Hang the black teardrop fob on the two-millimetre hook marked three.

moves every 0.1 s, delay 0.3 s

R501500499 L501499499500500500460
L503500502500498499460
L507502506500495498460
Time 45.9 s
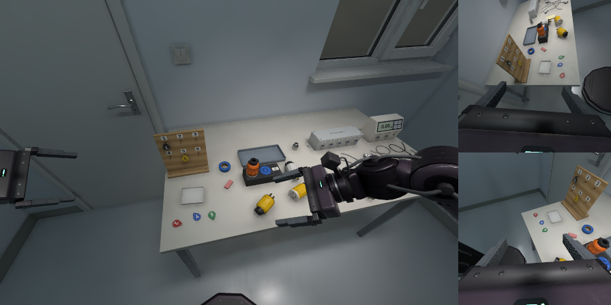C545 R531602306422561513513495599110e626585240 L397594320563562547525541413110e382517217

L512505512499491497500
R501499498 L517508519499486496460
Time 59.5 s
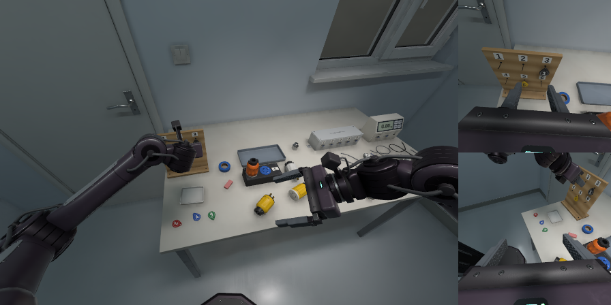C545 R530602306422561513513495599110e625585240 L459616370484559579598500520050e401597280

hold
hold
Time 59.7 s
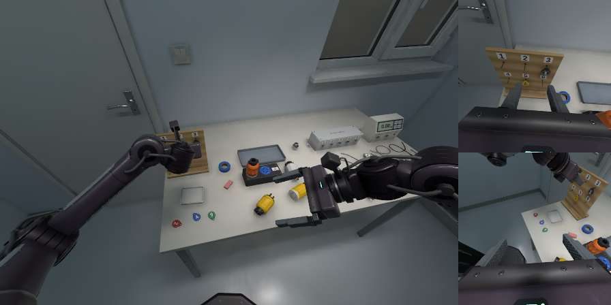C545 R530602306422561513513495599110e625585240 L459615369484559579598500520050e402600279

hold
hold
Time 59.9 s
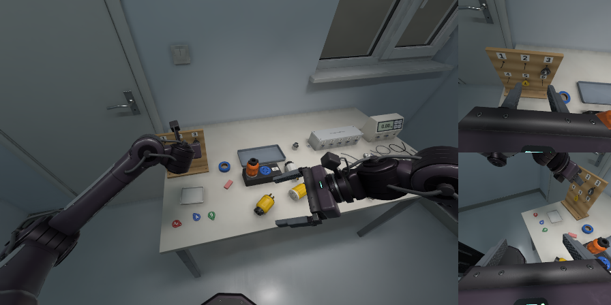C545 R530602306422561513513495599110e625585240 L459615369484559579598500520050e402600279

hold
hold
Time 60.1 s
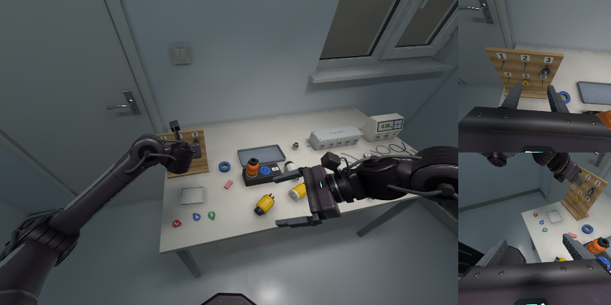C545 R530602306422561513513495599110e625585240 L459615369484559579598500520050e402600279

hold
hold
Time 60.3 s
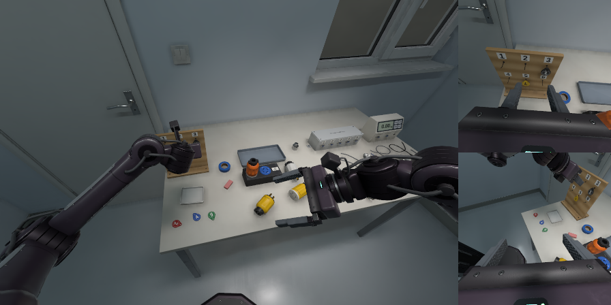C545 R530602306422561513513495599110e625585240 L459615369484559579598500520050e402600279

hold
hold
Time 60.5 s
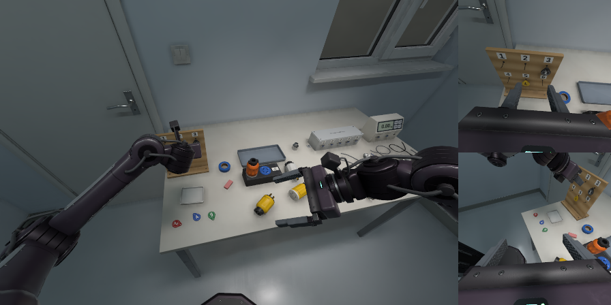C545 R530602306422561513513495599110e625585240 L459615369484559579598500520050e402600279

done
